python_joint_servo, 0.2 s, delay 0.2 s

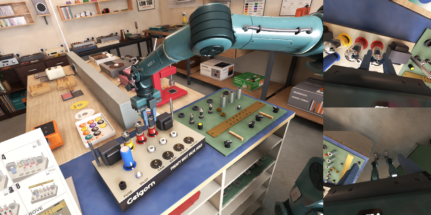R joints 102 12 -85 79 -80 99 -112, 481 -10 324, 0 0 -100, 0 -100 0, 110. L joints 61 118 -100 73 116 -61 -1, 84 739 129, 1 1 -100, 78 -62 0, 30. Torso joints 500. Base. Camera -475 520 542, 82 24 -52, 21 -97 -12
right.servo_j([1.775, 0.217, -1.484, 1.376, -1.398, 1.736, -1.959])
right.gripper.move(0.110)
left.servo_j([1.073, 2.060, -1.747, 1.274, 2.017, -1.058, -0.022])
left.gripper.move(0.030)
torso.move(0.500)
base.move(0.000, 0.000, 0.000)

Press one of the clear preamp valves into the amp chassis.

left.servo_j([1.071, 2.064, -1.748, 1.283, 2.012, -1.047, -0.016])
left.gripper.move(0.045)
